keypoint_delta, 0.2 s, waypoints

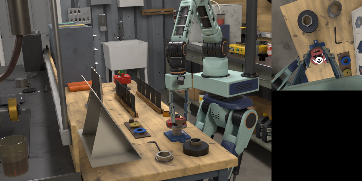R 161 476 1408, 1 100 -5, -96 0 -27, 47. Base. Camera 1419, -1 24 97, 100 5 0

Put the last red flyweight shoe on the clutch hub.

R499504503490500498511500502 B500500500
